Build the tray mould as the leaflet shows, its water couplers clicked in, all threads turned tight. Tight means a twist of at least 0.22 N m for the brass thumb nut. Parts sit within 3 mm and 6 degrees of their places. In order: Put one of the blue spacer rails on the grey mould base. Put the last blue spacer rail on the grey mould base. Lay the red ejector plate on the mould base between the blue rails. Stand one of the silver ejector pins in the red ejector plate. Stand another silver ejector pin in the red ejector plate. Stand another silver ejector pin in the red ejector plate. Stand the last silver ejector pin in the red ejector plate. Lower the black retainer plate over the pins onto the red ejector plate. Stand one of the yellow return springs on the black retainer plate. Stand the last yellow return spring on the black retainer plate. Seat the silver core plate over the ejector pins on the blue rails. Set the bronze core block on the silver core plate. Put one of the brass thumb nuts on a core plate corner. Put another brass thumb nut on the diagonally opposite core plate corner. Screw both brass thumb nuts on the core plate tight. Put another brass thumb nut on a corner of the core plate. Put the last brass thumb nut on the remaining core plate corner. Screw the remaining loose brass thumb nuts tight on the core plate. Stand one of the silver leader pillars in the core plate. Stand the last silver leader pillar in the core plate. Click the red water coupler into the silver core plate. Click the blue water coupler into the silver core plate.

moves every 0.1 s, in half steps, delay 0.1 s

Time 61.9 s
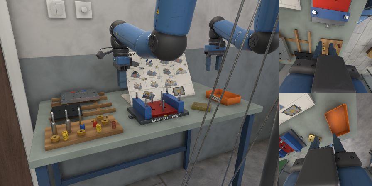C518 R597552506500600499598500518047e611509429 L477557449500600500533500406024e517507380

L400500454500496500500
L403502453500496500500
L402506455499496502500
L404512456499496502500
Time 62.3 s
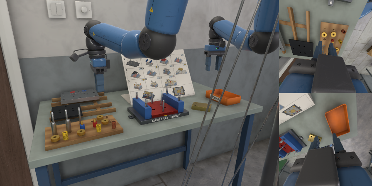C518 R597551506500600499598500518047e611509429 L455558439501600500536500407024e510506381

L415522461
L432534467499498502500
L460542481499498502500
L484540492
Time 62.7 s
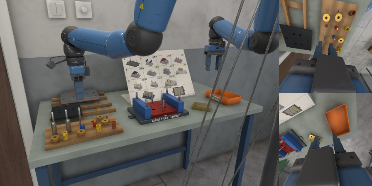C518 R597551506500600499598500518047e611509429 L438564431501600500538500408024e501503382

L498524499
hold
L502500501
hold
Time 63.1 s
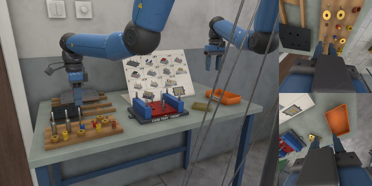C518 R597552506500600499598500518047e611509429 L437568431500600500538500408024e500503383

L500504500
L498524504
L496546505
L499548502
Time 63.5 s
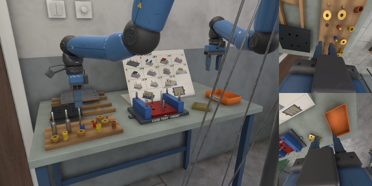C518 R597551506500600499598500518047e611509429 L437572431500600500538500408024e500503383

L500538500502500501476
L500522500
L500508500
hold
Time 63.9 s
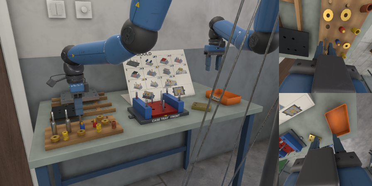C518 R597552506500600499598500518047e611509429 L436579431500600500538500408012e498502384

L500500500
hold
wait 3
L502468501
L505436503
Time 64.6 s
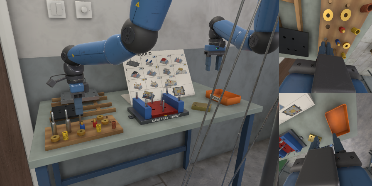C518 R597552506500600499598500518047e611509429 L436579431500600500538500408007e498502384

L520420510
L540420517
L562434528
L582454538
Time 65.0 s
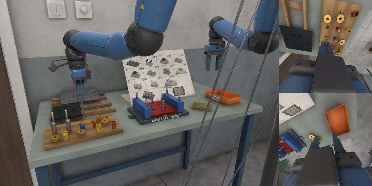C518 R597551506500600499598500518047e611509429 L441564433499600501538501408007e503504382

L593474543498498499500
L596488544
L598496545
L596500544
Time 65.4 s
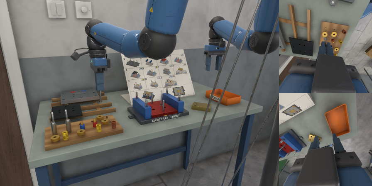C518 R597552506500600499598500518047e611509429 L460557442499600500539500408007e511506381

L596502544
L595500546
L597500547
L597502547
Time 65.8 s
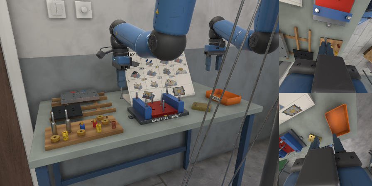C518 R597551506500600499598500518047e611509429 L481557452499600500539500408007e517507381

L596510544
L591520542
L577536538
L560548531
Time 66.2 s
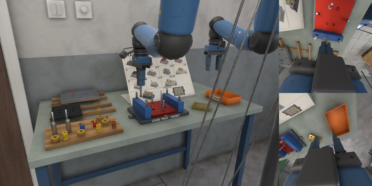C518 R597552506500600499598500518047e611509429 L502559462499600500539500408007e521506385

L536552517
L513544506
L502526501
hold
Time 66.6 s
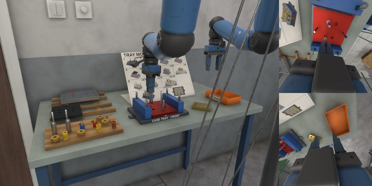C518 R597552506500600499598500518047e611509429 L511570466499600500539500408007e523505387

hold
hold
L500504500
L502510501
